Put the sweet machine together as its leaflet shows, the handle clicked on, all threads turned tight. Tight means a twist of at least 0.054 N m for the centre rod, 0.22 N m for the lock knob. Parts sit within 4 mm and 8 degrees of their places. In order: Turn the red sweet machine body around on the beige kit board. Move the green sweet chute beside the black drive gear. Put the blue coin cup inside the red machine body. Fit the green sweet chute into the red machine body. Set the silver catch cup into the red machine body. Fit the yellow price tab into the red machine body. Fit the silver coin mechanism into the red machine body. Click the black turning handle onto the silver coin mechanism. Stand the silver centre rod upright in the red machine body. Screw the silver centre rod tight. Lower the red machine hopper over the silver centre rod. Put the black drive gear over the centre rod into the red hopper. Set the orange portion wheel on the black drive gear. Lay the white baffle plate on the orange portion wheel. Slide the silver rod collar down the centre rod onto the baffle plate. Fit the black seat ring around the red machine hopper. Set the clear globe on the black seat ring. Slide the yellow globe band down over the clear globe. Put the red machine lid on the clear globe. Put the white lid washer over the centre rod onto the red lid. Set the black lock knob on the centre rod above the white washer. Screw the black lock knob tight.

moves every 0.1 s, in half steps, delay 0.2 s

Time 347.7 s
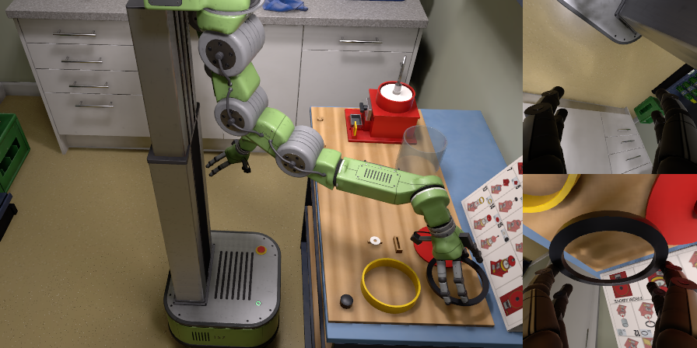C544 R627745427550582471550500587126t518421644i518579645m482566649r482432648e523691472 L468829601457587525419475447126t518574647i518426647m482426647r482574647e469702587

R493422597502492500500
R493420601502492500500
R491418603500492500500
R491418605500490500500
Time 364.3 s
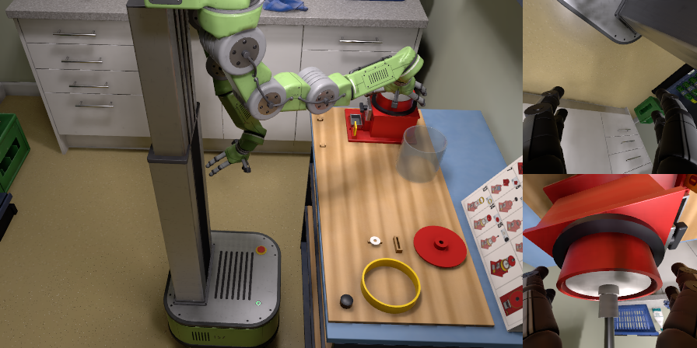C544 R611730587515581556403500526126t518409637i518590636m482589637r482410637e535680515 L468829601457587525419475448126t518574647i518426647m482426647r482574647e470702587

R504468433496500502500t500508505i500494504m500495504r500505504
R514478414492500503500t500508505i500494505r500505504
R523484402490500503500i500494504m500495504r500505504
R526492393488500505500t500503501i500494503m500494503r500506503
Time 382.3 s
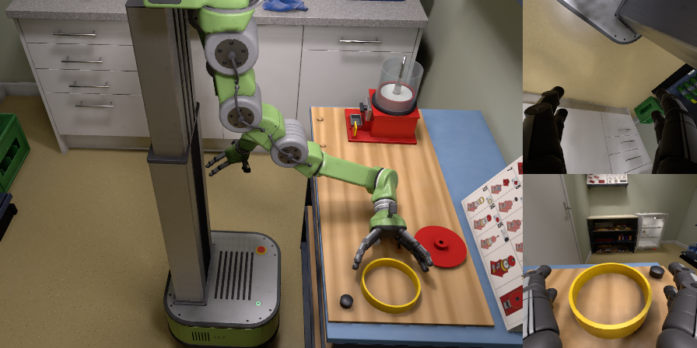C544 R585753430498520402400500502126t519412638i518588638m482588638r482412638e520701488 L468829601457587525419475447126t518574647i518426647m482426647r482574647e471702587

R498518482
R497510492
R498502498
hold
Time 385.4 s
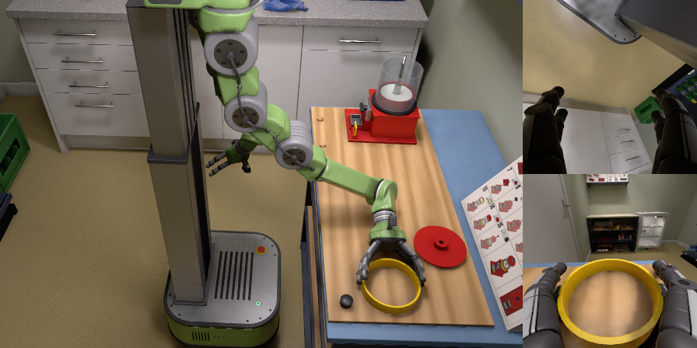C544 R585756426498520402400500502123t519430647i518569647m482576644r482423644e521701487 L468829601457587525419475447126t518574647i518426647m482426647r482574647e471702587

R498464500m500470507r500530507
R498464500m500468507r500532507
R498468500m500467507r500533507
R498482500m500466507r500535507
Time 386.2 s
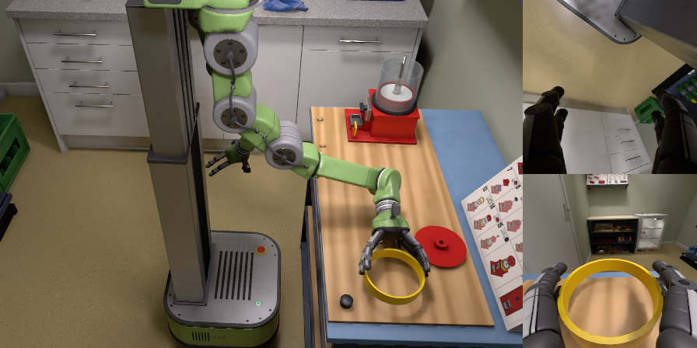C544 R585746426498520402400500502123t519430647i518569647m482576644r482424644e516701487 L468829601457587525419475447126t518574647i518426647m482426647r482574647e471702587

R498498500m500459507r500541507
Rm500458507r500542507
Rm500457507r500543507
Rm500455507r500545507
Rm500454507r500546507
Rm500453506r500547506
Rm500452506r500548506
Rm500451506r500549506
Rm500450506
R498496502
R501490510500498500500
R502484520500496500500
R503478528500492500500
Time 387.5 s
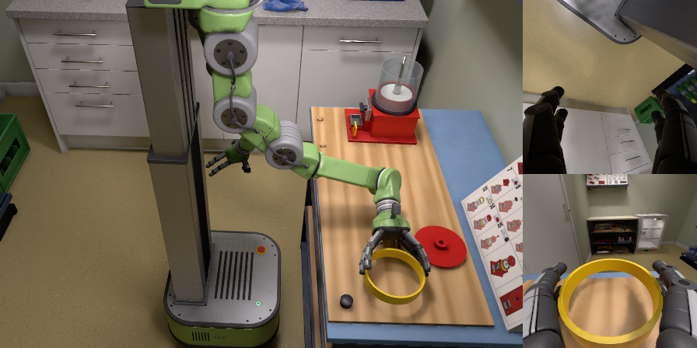C544 R585745427499520402400500501123t519430647i518569647m482576644r482424644e516701487 L468829601457587525419475447126t518574647i518426647m482426647r482574647e471702587

R501474534500490500500r500550506
R504468544500488500500e471506511
R507462552500488500500e471506511
R507456558500486500500
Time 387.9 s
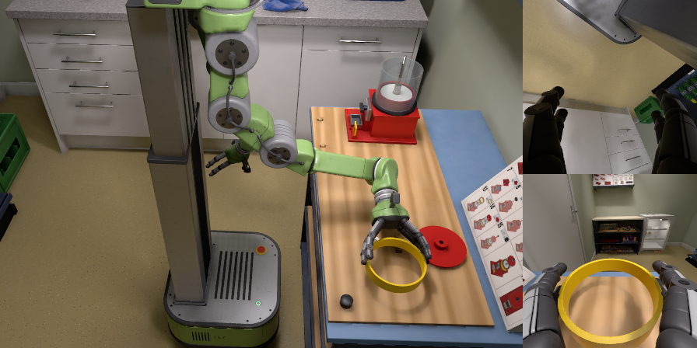C544 R587739435507521402400500493123t519430647i518569647m482576644r482424644e511702489 L468829601457587525419475447126t518574647i518426647m482426647r482574647e471702587

R508450562498484500500
R508452566498482500500
R508452566500482500500
R510450565500482500500
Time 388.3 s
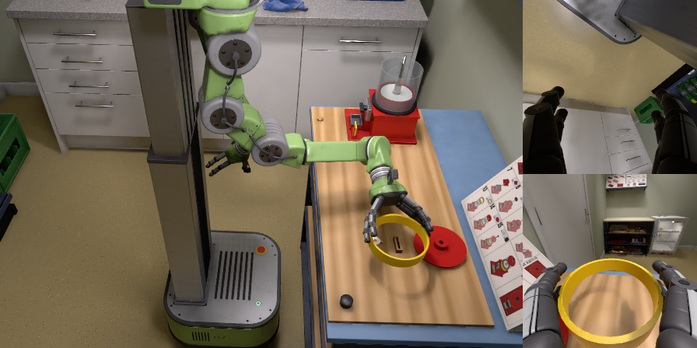C544 R589729449519521404402500481123t519430647i518569647m482576644r482424644e505702491 L468829601457587525419475447126t518574647i518426647m482426647r482574647e471702587

R510450565500482500500
R510450565500482498500
R508450564498482498500
R508450566498482500500
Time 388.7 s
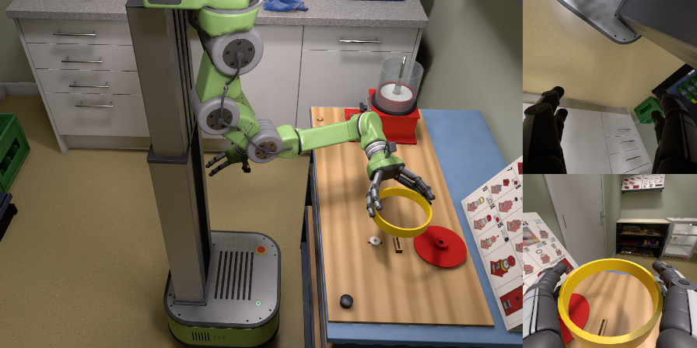C544 R591720461530521407405500469123t519430647i518569647m482576644r482424644e501701493 L468829601457587525419475447126t518574647i518426647m482426647r482574647e471702587

R510452565500484500500
R510450565500484500500
R510450565500482500500
R510450563500482500500
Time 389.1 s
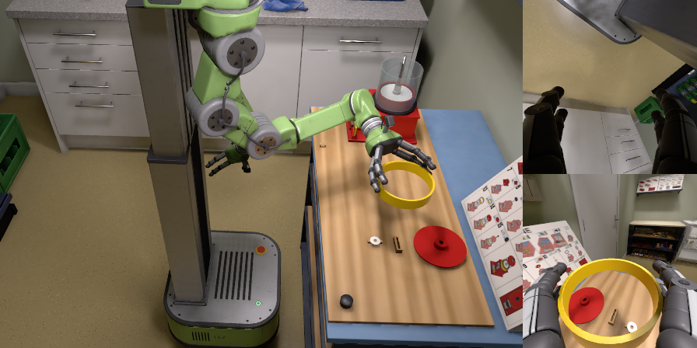C544 R593710476541520411409500458123t519430647i518569647m482576644r482424644e500699495 L468829601457587525419475447126t518574647i518426647m482426647r482574647e471702587

R510452563500482500500
R510452565500482500500
R510454567500482500500
R510456567500482498500
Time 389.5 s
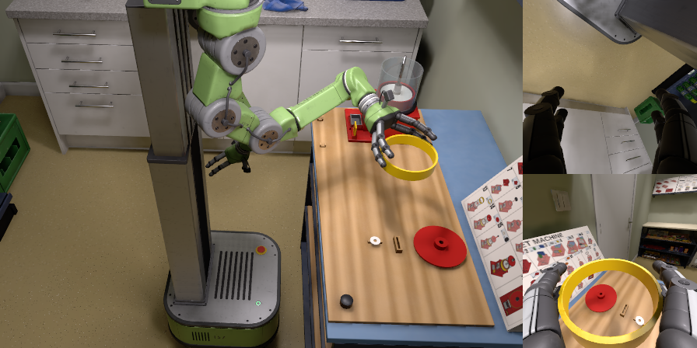C544 R596700490553521418416499446123t519430647i518569647m482576644r482424644e501697497 L468829601457587525419475447126t518574647i518426647m482426647r482574647e471702587

R510458567500482498500
R510460569500482500500
R510464571500482500500
R511468573500482500500
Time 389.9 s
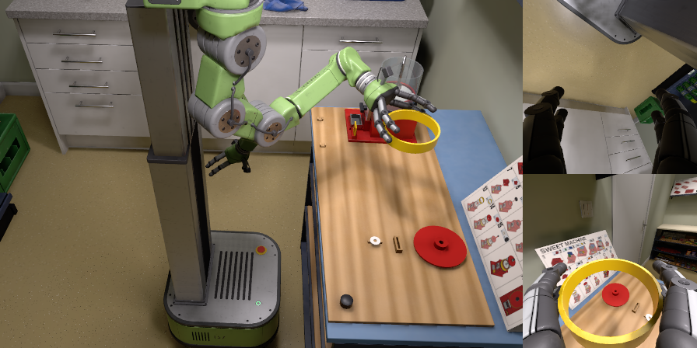C544 R599691505563520425424500435123t519430647i518569647m482576644r482424644e503695502 L468829601457587525419475447126t518574647i518426647m482426647r482574647e471702587

R511470575500482500500
R511474575500480500500
R511476575500480500500
R513480577502482500500
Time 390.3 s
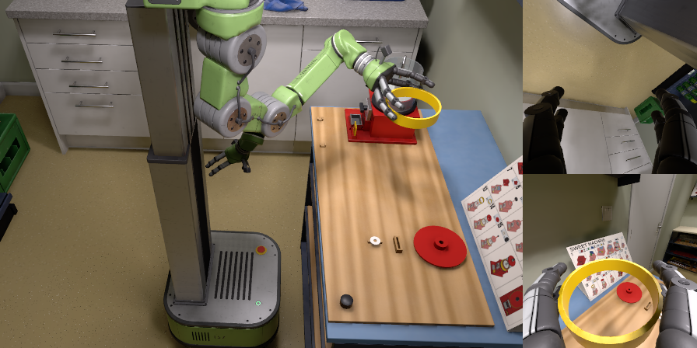C544 R602684524574520436434499425123t519430647i518569647m482576644r482424644e505692508 L468829601457587525419475447126t518574647i518426647m482426647r482574647e471702587

R513484577502482500500
R513488577500480500500
R511490577500480500500
R511494577500482500500
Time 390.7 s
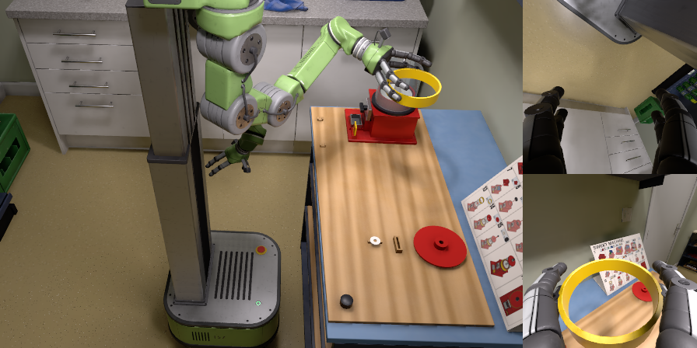C544 R605681541581521446445499417123t519430647i518569647m482576644r482424644e508689515 L468829601457587525419475448126t518574647i518426647m482426647r482574647e471702587

R511496579500482500500
R511496579502480498500
R511498577502480500500
R513498573500482500500
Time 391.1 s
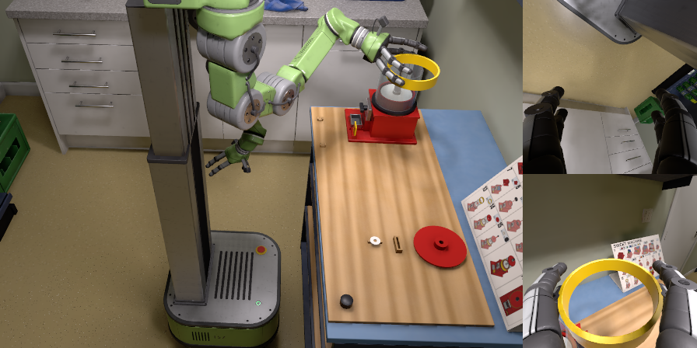C544 R607681556587520455454500411123t519430647i518569647m482576644r482424644e510685522 L468829601457587525419475448126t518574647i518426647m482426647r482574647e471702587

R512498569500482500500
R510498563502484500500
R507500554502486500500
R503500532500490500500
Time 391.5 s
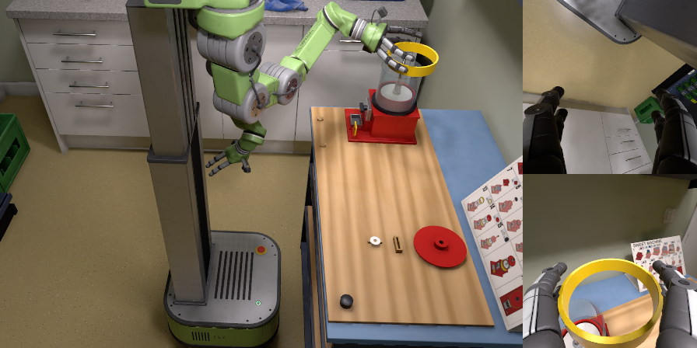C544 R610680574592520467466500406123t519430647i518569647m482576644r482424644e512682529 L468829601457587525419475448126t518574647i518426647m482426647r482574647e471702587

hold
hold
hold
hold
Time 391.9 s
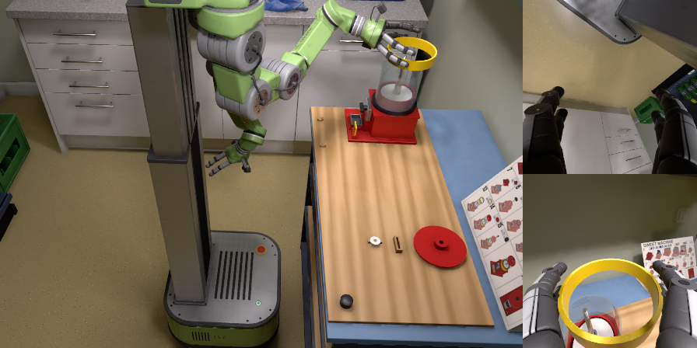C544 R611681576593520470469500405123t519430647i518569647m482576644r482424644e512681530 L468829601457587525419475447126t518574647i518426647m482426647r482574647e471702587

hold
hold
R500498496
hold
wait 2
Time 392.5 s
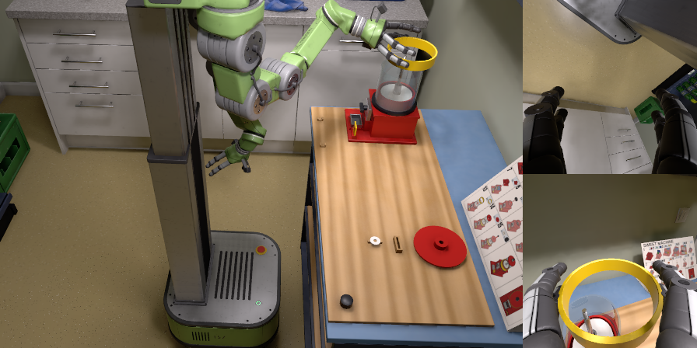C544 R611681576593520470469500405123t519430647i518569647m482576644r482424644e512681530 L468829601457587525419475447126t518574647i518426647m482426647r482574647e471702587

B500504500
R498498498 B500514500
B500525500
B500531500
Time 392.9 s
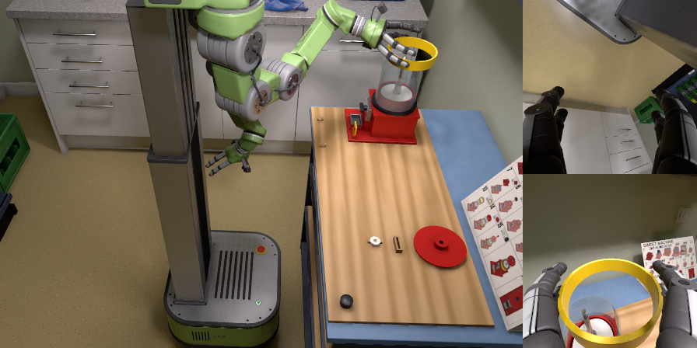C544 R611680578593521470470500405123t519430647i518569647m482576644r482424644e512681532 L468829604457587526419475447126t518574647i518426647m482426647r482574647e471702589

B501526500
B501514500
hold
hold
